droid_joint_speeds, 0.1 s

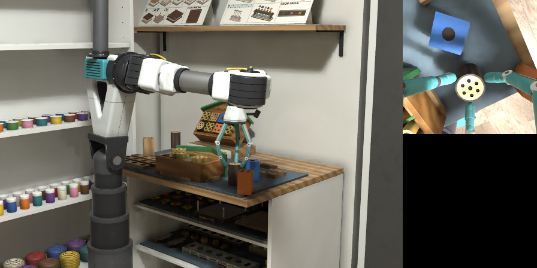R joints 76 78 -77 128 -94 90 8, 345 -285 926, 0 0 -100, -75 -66 0, 49, tips 0 -30 200, 26 16 200, -27 16 200. Torso joints 356. Base. Camera -899 -1743 1370, 59 79 -18, 80 -60 0

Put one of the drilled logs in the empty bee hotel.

[0.00, 0.00, 0.00, 0.00, 0.00, 0.00, 0.00, 0.78, 0.000, 0.036, 0.000, -0.025, -0.015, 0.000, 0.025, -0.015, 0.000, 0.000, 0.000, 0.000, 0.00]
